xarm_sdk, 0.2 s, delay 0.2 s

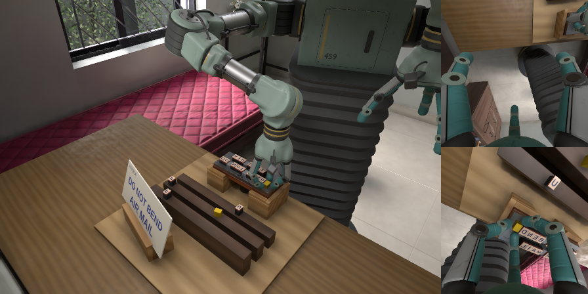R 448 -142 111, -1 -1 -100, -40 -92 1, 23, tips 0 -14 147, 20 11 147, -20 11 147. L 462 111 344, 0 0 -100, 0 -100 0, 142, tips 0 82 147, 71 -41 147, -71 -41 147. Base. Camera 1075 -83 659, -78 -24 -58, -30 95 0
right.set_servo_cartesian([448.4, -142.4, 111.0, 179.4, 0.3, -23.5])
right.set_gripper_position(139)
right.move_thumb(0.0, -13.6, 146.6)
right.move_index(19.9, 11.2, 146.9)
right.move_middle(-19.7, 10.8, 146.7)
left.set_servo_cartesian([462.3, 110.8, 344.3, 180.0, 0.1, 0.1])
left.set_gripper_position(850)
left.move_thumb(0.0, 82.0, 146.6)
left.move_index(71.1, -41.0, 146.5)
left.move_middle(-71.1, -41.0, 146.5)
base.move(0.0, 0.0, 0.0)

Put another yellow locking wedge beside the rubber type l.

right.set_servo_cartesian([476.7, -167.0, 130.8, 179.3, 0.4, -42.7])
right.move_thumb(0.0, -13.2, 146.6)
right.move_index(19.8, 10.8, 147.3)
right.move_middle(-20.2, 10.8, 147.1)
left.set_servo_cartesian([462.2, 111.1, 344.3, 180.1, 0.2, 0.1])
